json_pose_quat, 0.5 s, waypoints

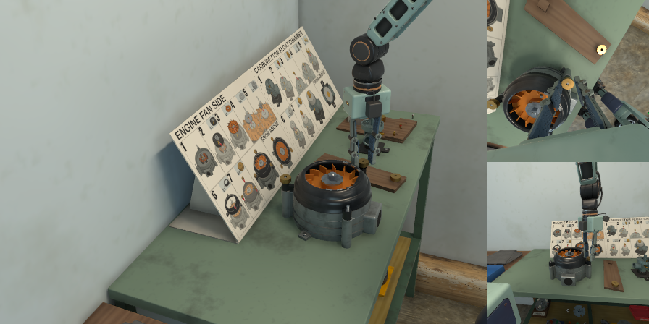R 426 -242 131, 0 0 -100, -78 -63 0, 32. Base. Camera 139 925 807, 41 -76 -50, -90 -44 -6
{"arm": {"position": [0.426, -0.242, 0.131], "rotation": [0.001, 0.902, -0.432, -0.001], "gripper": 0.032}, "base": [0.000, 0.000, 0.000]}

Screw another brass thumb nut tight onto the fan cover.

{"arm": {"position": [0.426, -0.242, 0.130], "rotation": [0.001, 0.966, -0.258, -0.001]}}
